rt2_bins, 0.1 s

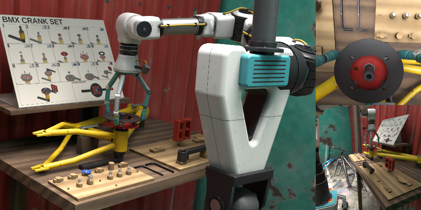R 549 -39 150, 0 -1 -100, 34 94 -1, 117, tips 0 -64 199, 56 33 199, -57 33 199. Base. Camera -675 800 531, 76 -61 -22, -60 -79 11

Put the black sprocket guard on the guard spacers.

0 128 128 127 128 128 128 106 128 128 128 128 128 128 128 128 128 128 128 128
